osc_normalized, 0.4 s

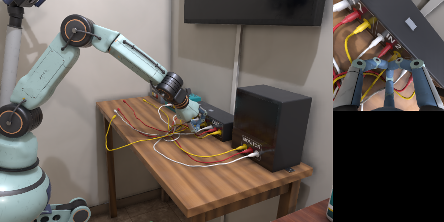R 624 -175 34, 63 20 -75, 30 -95 0, 0, tips 0 -8 133, 5 3 131, -7 7 135. Base. Camera 45 -1046 436, 42 85 -31, 90 -44 1

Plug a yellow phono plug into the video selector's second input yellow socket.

[0.047, -0.004, 0.002, -0.025, -0.138, -0.004, 0.70, 0.000, 0.025, -0.032, -0.027, -0.012, -0.043, 0.029, -0.019, -0.049, 0.000, 0.000, 0.000]
